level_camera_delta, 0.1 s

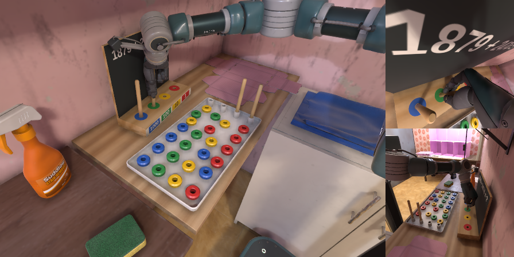R -109 372 604, 4 99 -15, -22 16 96, 3, tips 15 37 125, 24 52 125, 7 57 125, -10 40 60, -21 40 54. Camera 457, 4 65 76, 100 -6 0

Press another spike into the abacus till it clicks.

R499507500500500500497t501510497i499498499m500495498r500501499l500501498
